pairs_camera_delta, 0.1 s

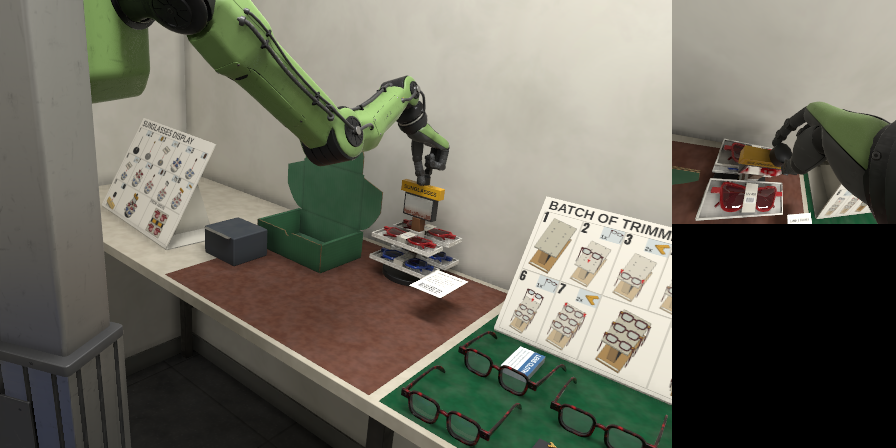R 208 -110 1302, -6 93 35, 89 -10 44, 6, tips 0 31 125, 29 60 126, 6 45 69, -10 42 62. Base. Camera 578, 7 -94 -34

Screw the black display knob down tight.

position x=+0 y=+0 z=+0 rotation rx=-0.1 ry=+0.0 rz=+0.0 grip=-6 thumb thumb_x=+11 thumb_y=+5 thumb_z=-1 index index_x=-8 index_y=-5 index_z=-2 middle middle_x=+0 middle_y=+0 middle_z=-1 ring ring_x=+0 ring_y=+0 ring_z=-1 | base forward=+0 left=+0 turn_left=+0.0
